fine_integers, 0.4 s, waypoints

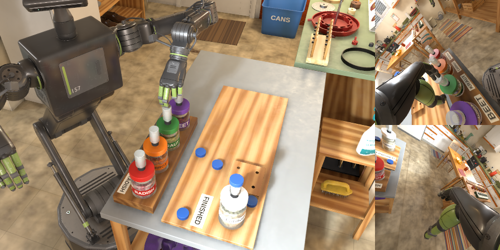R 357 -352 281, 0 0 -100, 100 0 0, 96, tips 15 -12 123, 21 106 124, 4 106 125, -13 107 122, -28 104 102. L 336 173 219, 2 -1 -100, -49 87 -2, 49, tips 15 -14 124, 24 -78 125, 6 -78 125, -10 -40 66, -22 -39 59. Base. Camera 1112 -414 991, -56 48 -68, 65 76 0
35680,-35212,28142,-22203,-22206,-26,9600,1493,-1203,12306,2111,10564,12424,394,10632,12533,-1255,10668,12163,-2815,10435,10223,33602,17292,21909,-7939,30212,-227,4877,1488,-1449,12406,2394,-7828,12470,593,-7822,12455,-990,-4016,6567,-2176,-3866,5937,0,0,0

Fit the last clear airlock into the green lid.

35647,-35181,28169,-22198,-22202,-10,9600,1492,-1200,12307,2113,10562,12425,393,10631,12533,-1256,10666,12164,-2816,10434,10224,33473,17474,19854,-7969,30290,79,4945,1495,-1459,12408,2387,-7888,12507,694,-7928,12566,-995,-4048,6546,-2158,-3866,5940,-11,-7,1
